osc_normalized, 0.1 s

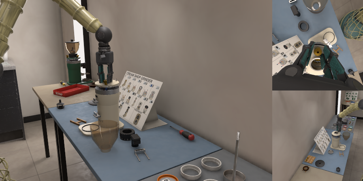R 489 -593 301, 0 0 -100, -21 98 0, 31. Base. Camera -569 -1347 594, 85 46 -27, 47 -88 -1

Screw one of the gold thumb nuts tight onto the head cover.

[0.001, -0.001, 0.003, 0.000, 0.001, 0.338, 0.45, 0.000, 0.000, 0.000]
